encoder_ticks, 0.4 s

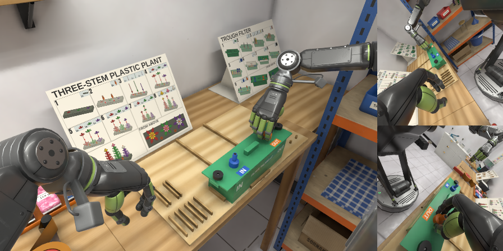R joints 95 68 -109 93 129 -70 -87, 410 -310 111, -1 -1 -100, -18 98 -1, 19, tips 14 29 124, 22 63 125, 4 64 125, -13 57 122, -27 60 109. L joints 87 64 -82 114 116 -67 -44, 388 183 201, -1 0 -100, -1 100 0, 20, tips 15 -30 124, 24 -64 126, 6 -65 126, -10 -40 66, -21 -39 60. Torso joints 459. Base. Camera 110 300 614, 59 -54 -60, -67 -74 0
3129,2821,803,3103,3517,1250,1053,19,14,29,124,22,63,125,4,64,125,-13,57,122,-27,60,109,3034,2780,1114,3340,3367,1283,1543,20,15,-30,124,24,-64,126,6,-65,126,-10,-40,66,-21,-39,60,459,0,0,2048

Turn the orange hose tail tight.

3147,2976,787,3318,3263,1547,1639,4,17,45,119,21,54,122,5,58,123,-13,57,122,-27,61,109,3034,2778,1113,3338,3367,1282,1543,20,15,-29,124,24,-63,126,6,-65,126,-10,-40,66,-21,-39,60,459,0,0,2048
